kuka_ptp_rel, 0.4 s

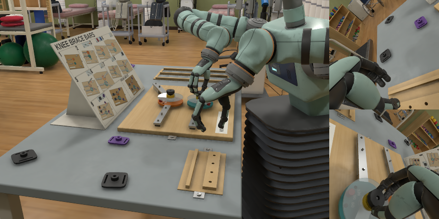R joints 109 54 -79 138 86 -93 117, 427 -26 71, 1 0 -100, 90 43 1, 19, tips 10 23 104, 21 57 105, 4 53 104. L joints 102 108 -80 122 99 -67 63, 521 360 124, 0 0 -100, -100 0 0, 31, tips 13 -18 104, 20 -61 105, 5 -62 105. Torso joints 119. Base. Camera 759 996 432, -18 -91 -37, -98 20 -1

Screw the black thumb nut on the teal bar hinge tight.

R: PTP_REL {A1 -1.86, A2 1.27, A3 1.76, A4 -0.55, A5 -0.50, A6 3.90, A7 -8.76}
R: GRIP(22.1)
R: SET_thumb({thumb_x -13.4, thumb_y -20.8, thumb_z 6.3})
R: SET_index({index_x 2.4, index_y 14.6, index_z 4.3})
R: SET_middle({middle_x -0.1, middle_y 4.8, middle_z 1.7})
L: PTP_REL {A1 0.03, A2 -0.06, A3 0.02, A4 0.01, A5 0.00, A6 -0.09, A7 0.09}
L: GRIP(30.9)
